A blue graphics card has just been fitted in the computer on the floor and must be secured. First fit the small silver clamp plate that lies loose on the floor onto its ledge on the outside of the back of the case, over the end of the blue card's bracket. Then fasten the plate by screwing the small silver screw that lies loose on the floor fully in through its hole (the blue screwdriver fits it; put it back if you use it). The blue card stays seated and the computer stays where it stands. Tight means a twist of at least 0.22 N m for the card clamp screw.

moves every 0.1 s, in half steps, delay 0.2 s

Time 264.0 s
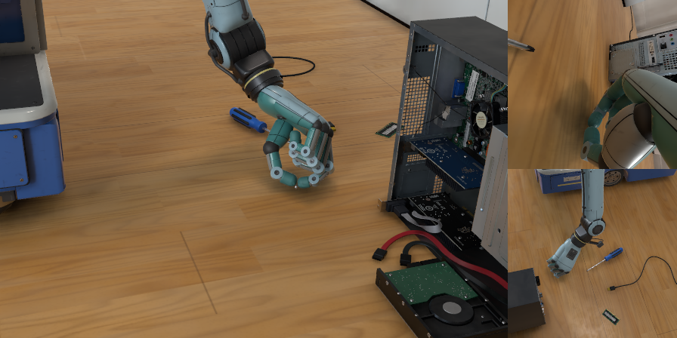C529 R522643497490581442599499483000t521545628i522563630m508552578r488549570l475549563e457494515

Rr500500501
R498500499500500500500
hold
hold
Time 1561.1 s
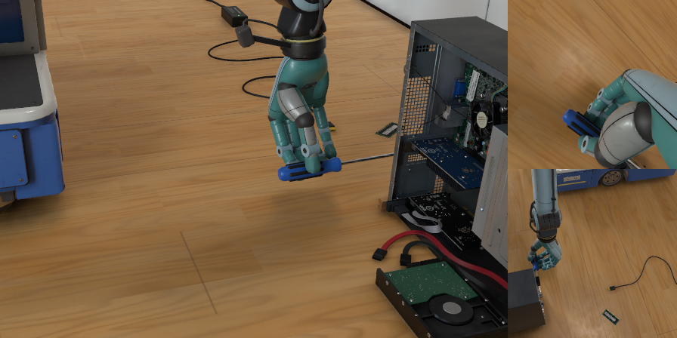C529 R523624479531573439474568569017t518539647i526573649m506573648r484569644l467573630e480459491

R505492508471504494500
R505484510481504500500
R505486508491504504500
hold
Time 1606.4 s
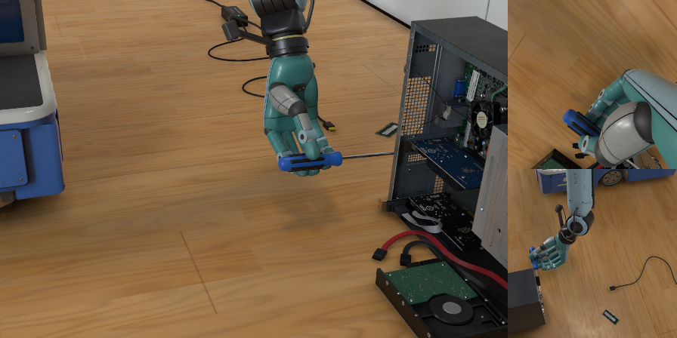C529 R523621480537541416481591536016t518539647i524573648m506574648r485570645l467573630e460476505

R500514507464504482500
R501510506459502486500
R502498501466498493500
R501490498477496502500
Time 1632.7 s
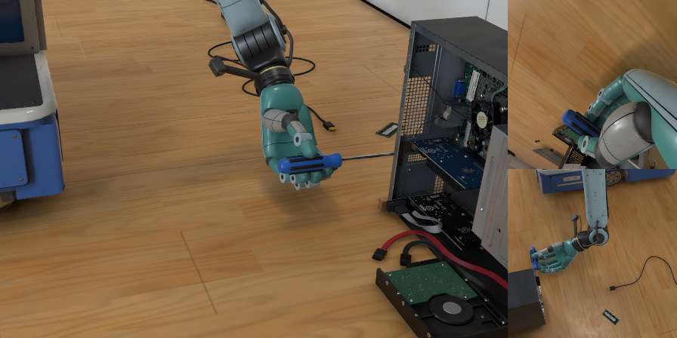C529 R523623480539494408498600493016t518539647i525573648m505573648r485570644l467573630e449506513

R504492498500498504500
R503484495499494509500
R504482493509496512500
R505484496520498513500
R504486498530500512500
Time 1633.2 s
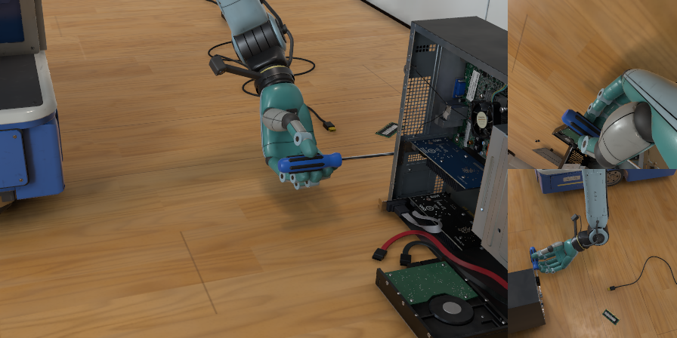C529 R523622480541495409495600492016t518539647i525573648m505573648r485570644l467573630e451503513

R504490500534502509500
R502504508529506499500
R501518514520512487500
R501522514502512482500
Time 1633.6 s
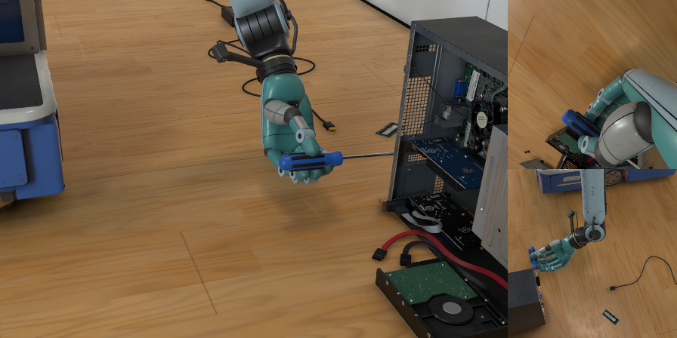C529 R524621480541510410489599506016t518539647i525573648m505573648r485570644l467573630e457490512

R503518511485508482500
R504512505472504485500
R503506502467500489500
R503490495471494501500
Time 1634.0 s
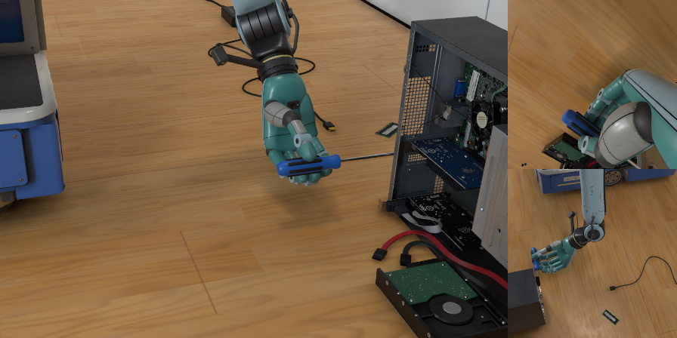C529 R523624481537508407498600508016t518539647i526573648m505573648r485570644l467573630e453498513

R503476488481488512500
R505472489498490518500
R504478493516494517500
R504484498528498515500
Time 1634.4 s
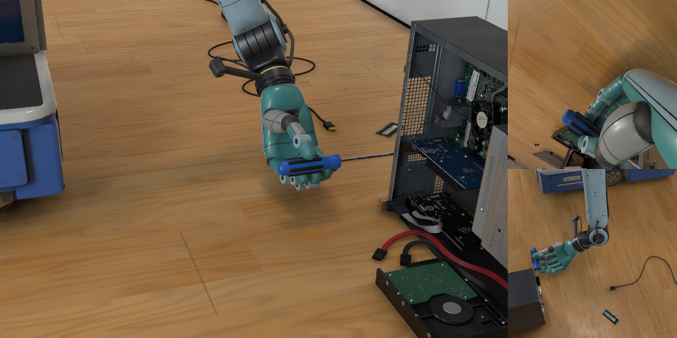C529 R523623480540495408497600494016t518539647i525573648m505573648r485570644l467573630e451503513

R504488500532502513500m500496499
R501492510526510507500
R500498519516516501500
R500504519499514494500
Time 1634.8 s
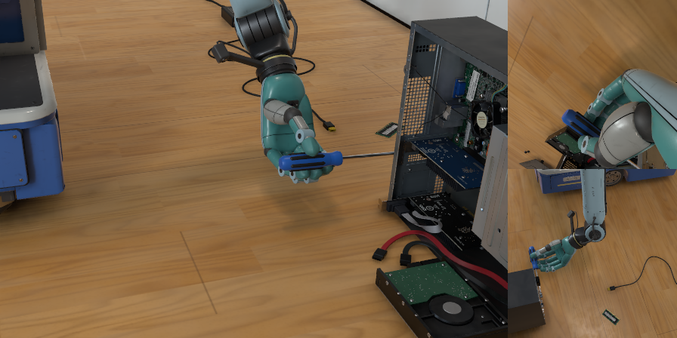C529 R524621480541510409489599506016t518539647i526573648m505574648r485570644l467573630e457490512

R502506513482510491500
R503508507470504491500
R502508504466500491500
R502508497474494489500
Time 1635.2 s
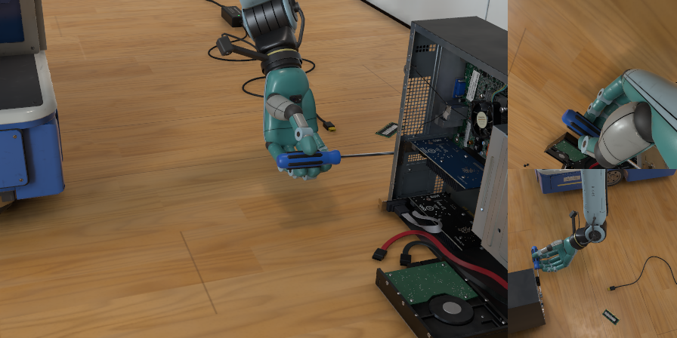C529 R523622482535509407492599506016t518539647i526573648m505574648r485570644l467573630e455496514

R502508489486490489500
R504506490494490491500
hold
hold
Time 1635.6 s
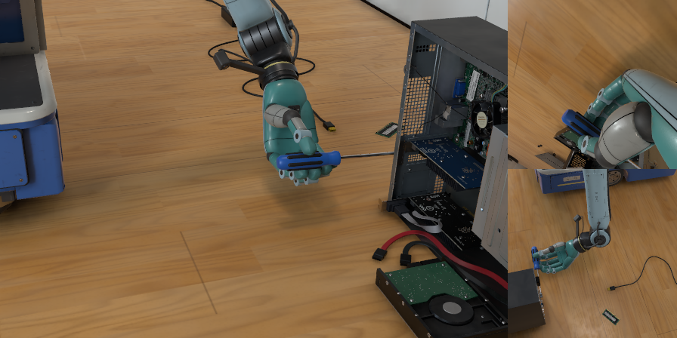C529 R523622481537495407497600493016t518539647i526573648m505574648r485570644l467573630e450506514

R503498499
hold
hold
R502492501499500506500
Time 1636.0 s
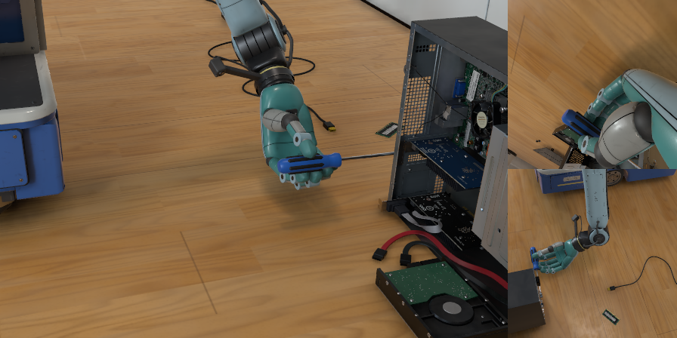C529 R523623481539494408499600492016t518539647i526573648m505574649r485570644l467573630e450506514

R502484501500500512500
R503482502508500514500
R504484500520502513500
R504488500530502512500
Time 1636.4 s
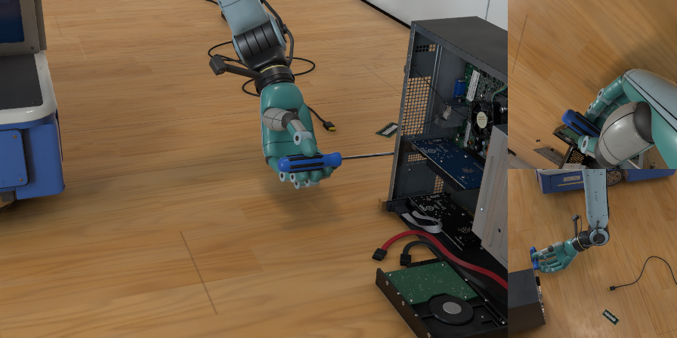C529 R523622481540495408495600492016t518539647i526573648m505574649r485570644l467573630e451503514

R503490499534502509500
R503506499530502497500
R502522501521502485500
R502526501504502479500
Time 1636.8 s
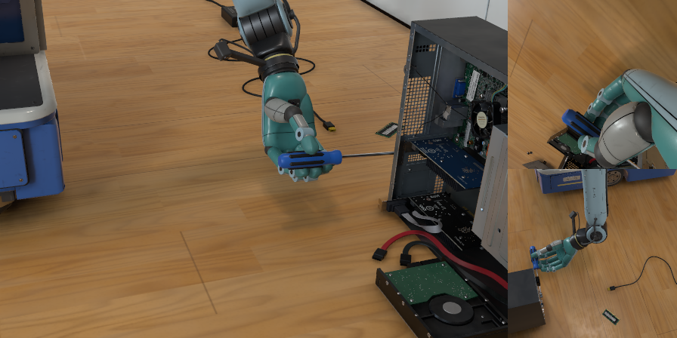C529 R523621481539510409489599506016t518539647i526573648m505574649r485570644l467573630e457490513

R503522499485500482500
R503514502472500485500
R502508501467500489500
R501498503474500496500
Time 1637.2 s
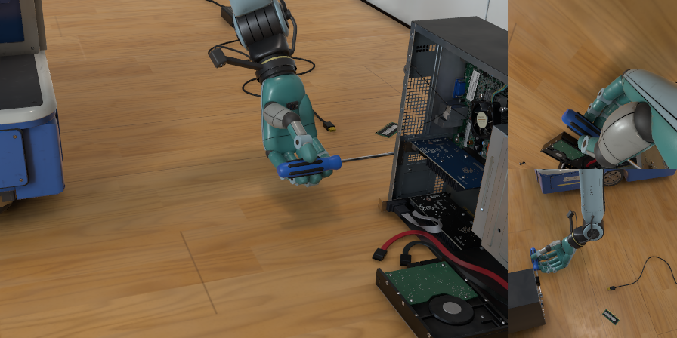C529 R523624481539510408498600509016t518539647i526573648m505574649r485570644l467573630e455494512

R502488501482500503500
R502486501490500508500
hold
R502494501498500503500
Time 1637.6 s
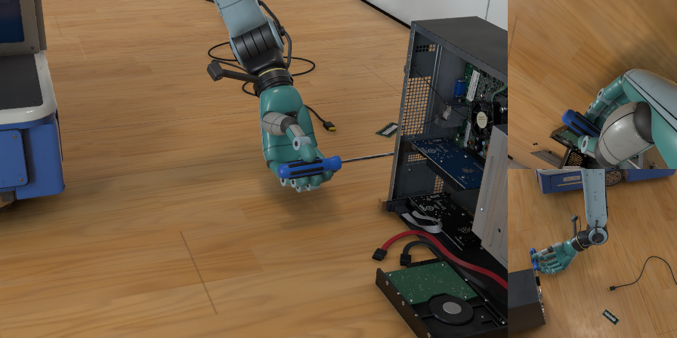C529 R523624480539495408500600494016t518539647i526573648m505574649r485570644l467573630e450506513

hold
hold
R502498501
hold
R502490501499500506500
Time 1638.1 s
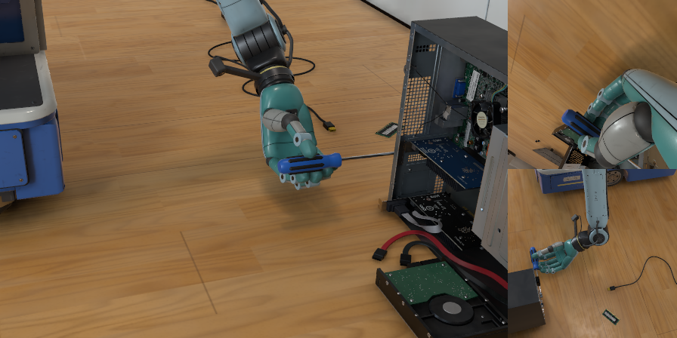C529 R523623481539494408498600493016t518539647i526573648m505574649r485570644l467573630e450505514

R502484501498500511500
R502482501508500514500
R502484501520502513500
R502486501530502512500
R503492499534502509500
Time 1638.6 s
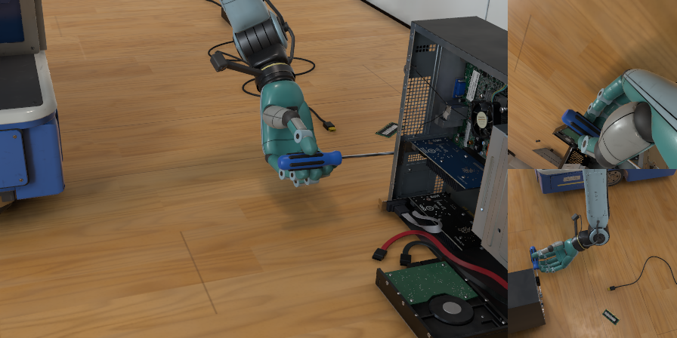C529 R523621481540497408493600494016t518539647i526573648m505574649r485570644l467573630e453500514

R501506498530502497500
R501522498521502485500
R502526501504502479500
R502522501485502482500
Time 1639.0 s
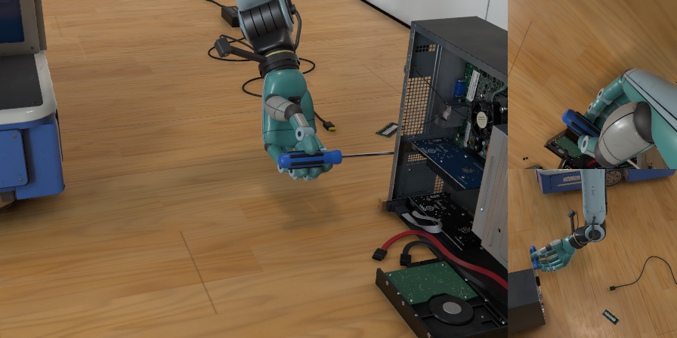C529 R523621481539512409490599509016t518539647i526573648m505574649r485570644l467573630e458490513

R502516501472500485500
R502508501467500489500
R501490503471500501500
R501474503481500516500
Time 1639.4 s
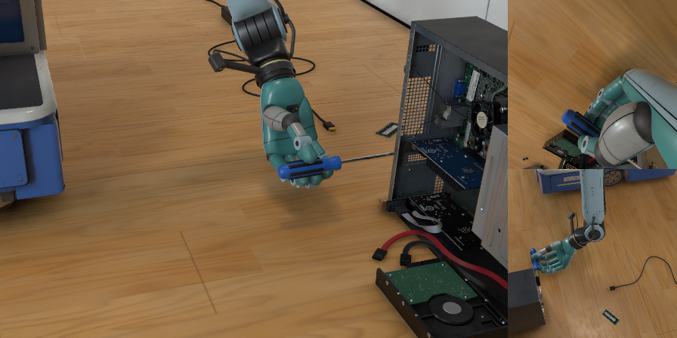C529 R523624480539505408499600505016t518539647i526573648m505574649r485570644l467573630e454497513

R502468501499500521500
R502474501515500521500t499522493m500495498r501498500
R503482499528502515500
R501488498533502511500e539410486
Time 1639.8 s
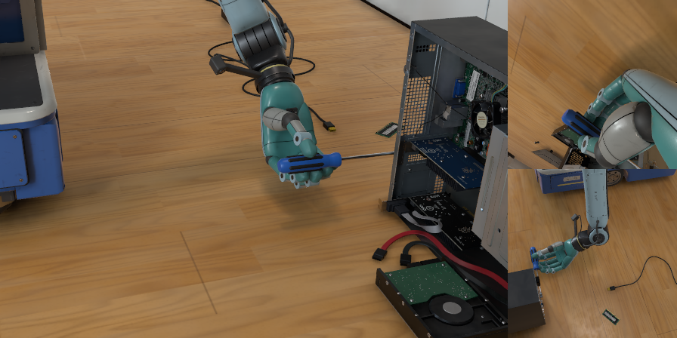C529 R523622481540497408494600494016t518539647i526573648m505574649r485570644l467573630e453500514

R504498490528496503500
R504508486518490494500
R504512486499490490500
R504512490484494488500
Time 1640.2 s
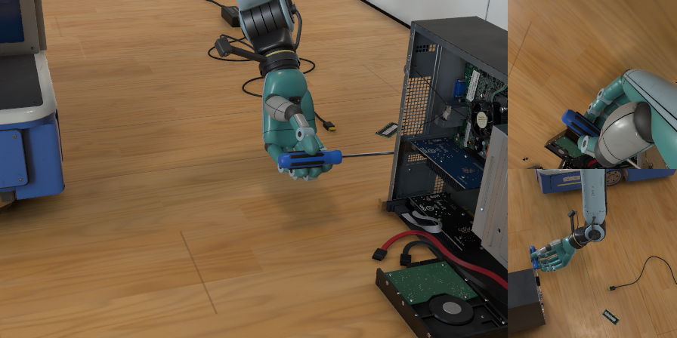C529 R523621480540513409489599509016t518539648i526573648m505574649r485570645l467573630e458489512

R502510497472496488500
R502508501468500487500
R499504509473504490500
R498502515483510494500
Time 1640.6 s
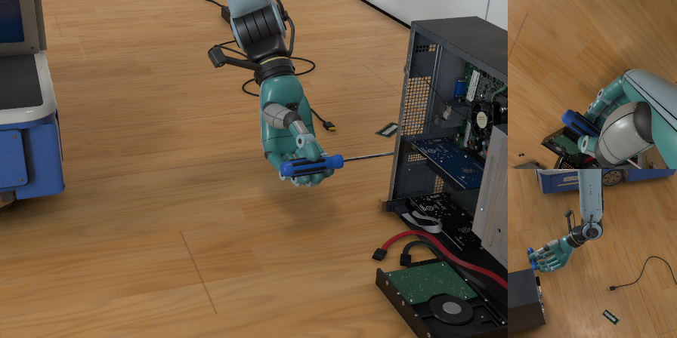C529 R524623478544504410495600502016t518539648i526573648m505573648r485570645l467573630e453498512

R498500515492510498500
hold
hold
R501498503
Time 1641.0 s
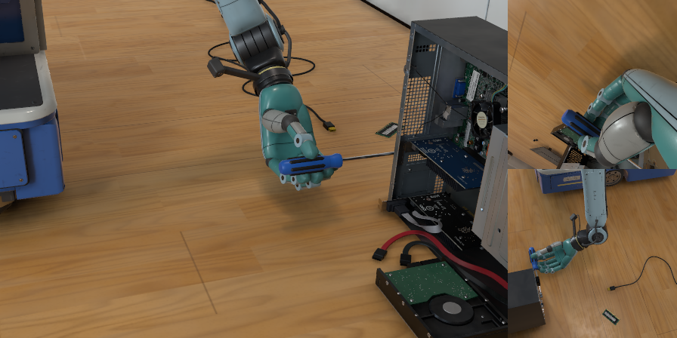C529 R523623480540494409498600493016t518539648i526573648m505573648r485570645l467573630e450506513

hold
hold
R502508501501500494500
R501514503506500490500t500522492r500497499
R501512503514500492500
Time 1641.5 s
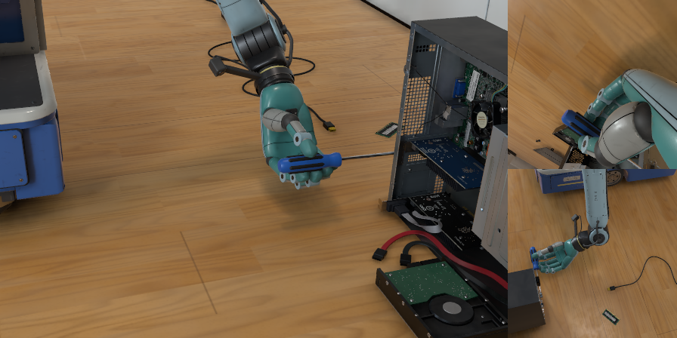C529 R523623481539494408499600493016t518539648i526573648m505573648r485570645l467573630e450506513

R502504501523498500500
R502496501531498507500
R501490498535498512500
R503476499525500520500
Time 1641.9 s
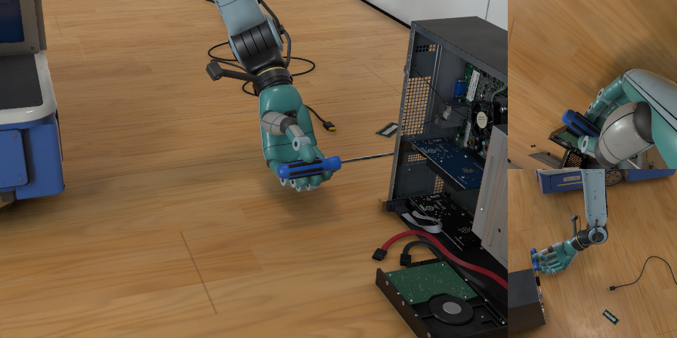C529 R523625481540501408501600502016t518539647i526573648m505573648r485570645l467573630e451501513

R503466499510502525500
R502472501491502518500
R502484501477500507500
R502498501469500497500
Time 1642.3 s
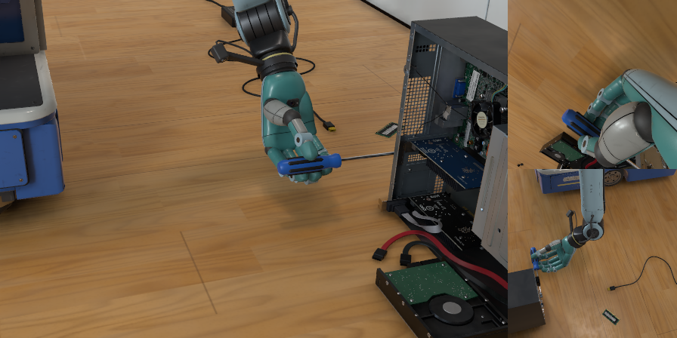C529 R523622481539513409491599510016t518539647i526573648m505573648r485570645l467573630e457490512

R502506501466498491500
R501518503476500483500
R501528503491500476500
R502524501510498480500
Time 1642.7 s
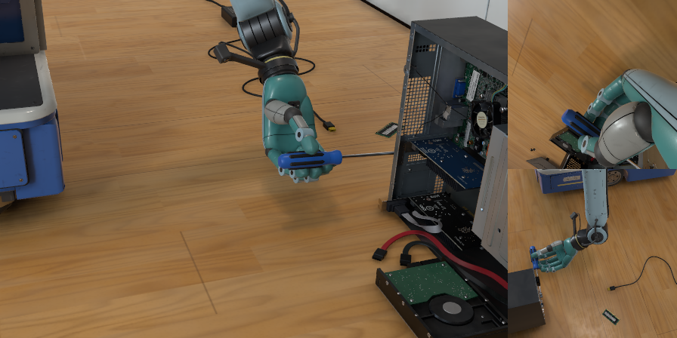C529 R523622481539498408493600495016t518539647i526573648m505573648r485570645l467573630e452502514

R502512501524498491500
R503500499531498503500
R501492498534498509500
R502484492525494513500
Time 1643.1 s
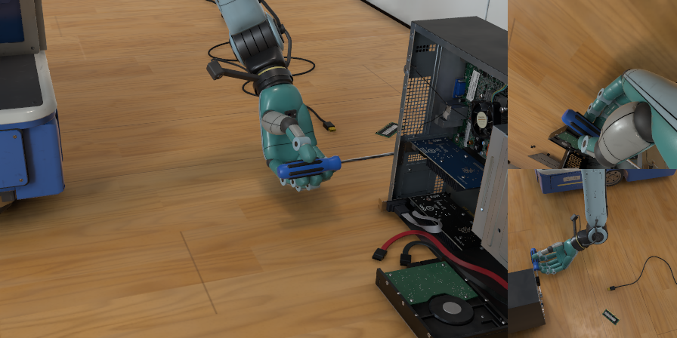C529 R523625481539502408501600502016t518539647i526573648m505573648r485570645l467573630e452500513

R504480486512490515500e523440486
R504484486494490510500
R504494490478494501500
R503500495469496493500
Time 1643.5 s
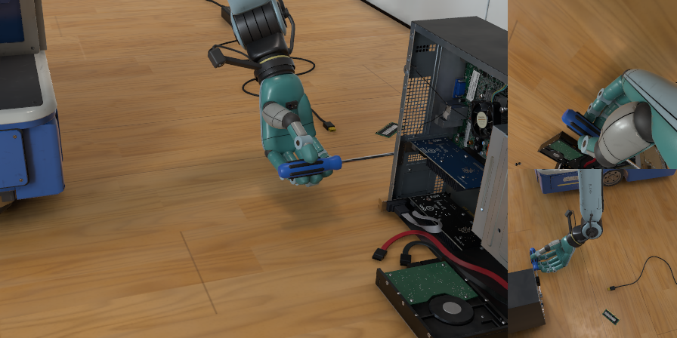C529 R524623479543513410494599511016t518539647i526573648m505573648r485570645l467573630e456490511

R502504501467500489500
R500502507473504490500
R499502516484510495500
R498500515492510498500
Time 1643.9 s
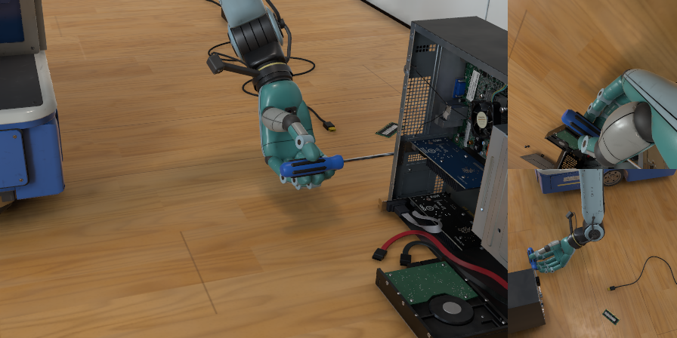C529 R524623479543497410498600496016t518539647i526573648m505573648r485570645l467573630e451502512

hold
hold
R501498503
hold
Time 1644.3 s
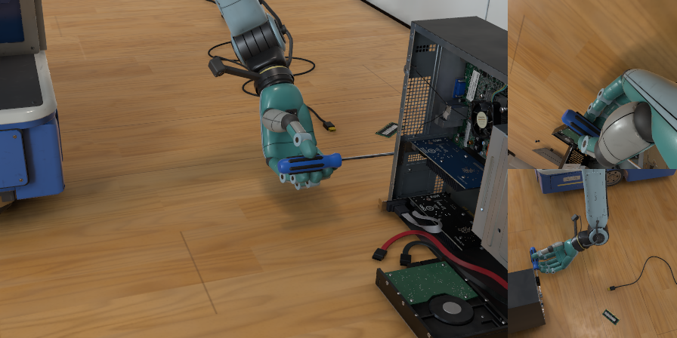C529 R523623481539494408499600493016t518539647i526573648m505573648r485570645l467573630e449506513

hold
R496500500
R492500498
hold
hold
